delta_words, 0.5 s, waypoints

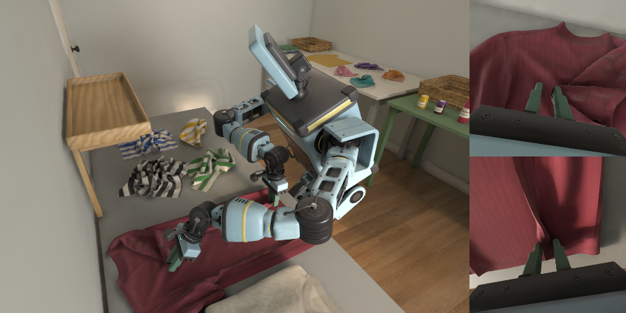R 157 780 837, 2 100 -4, -44 4 90, 22. L -197 771 542, -52 83 -20, -36 -1 93, 22. Base. Camera 1611, 0 56 83, 100 0 0

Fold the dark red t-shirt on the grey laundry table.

R left 12 up 35 near 2 tipaway 0 open 6 L right 16 up 48 near 10 tipaway 0 open 7 B500500500
